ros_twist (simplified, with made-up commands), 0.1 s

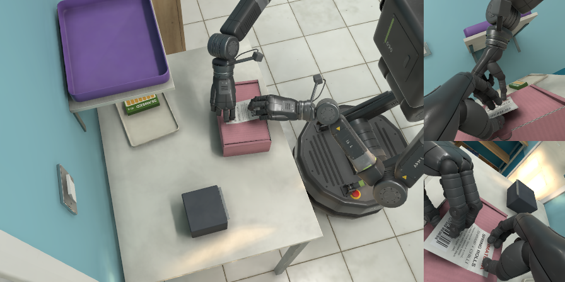R 607 -28 90, 1 0 -100, 23 97 0, 24, tips 16 27 125, 24 67 125, 7 66 125, -10 41 66, -21 39 59. L 519 -15 100, 58 -42 -70, -74 10 -67, 15, tips 15 -30 124, 23 -61 125, 6 -61 125, -10 -40 62, -22 -39 58. Base. Camera 809 612 1249, -10 -43 -90, -97 25 -2

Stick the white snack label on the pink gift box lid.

right_twist: {linear: {x: -0.005, y: 0.002, z: 0.004}, angular: {x: 0.00, y: 0.00, z: 0.00}}
right_gripper: {position: 0.023}
right_thumb: {thumb_x: 0.000, thumb_y: 0.000, thumb_z: 0.000}
right_index: {index_x: 0.000, index_y: 0.000, index_z: 0.000}
right_middle: {middle_x: 0.000, middle_y: 0.000, middle_z: 0.000}
right_ring: {ring_x: 0.000, ring_y: 0.000, ring_z: 0.000}
right_little: {little_x: 0.000, little_y: 0.000, little_z: 0.000}
left_twist: {linear: {x: -0.026, y: 0.007, z: 0.007}, angular: {x: -0.03, y: 0.04, z: 0.01}}
left_gripper: {position: 0.018}
left_thumb: {thumb_x: 0.000, thumb_y: 0.000, thumb_z: 0.000}
left_index: {index_x: 0.000, index_y: 0.000, index_z: 0.000}
left_middle: {middle_x: 0.000, middle_y: 0.000, middle_z: 0.000}
left_ring: {ring_x: 0.000, ring_y: 0.000, ring_z: 0.000}
left_little: {little_x: 0.001, little_y: -0.006, little_z: 0.009}
cmd_vel: {linear: {x: 0.000, y: 0.000}, angular: {z: 0.00}}
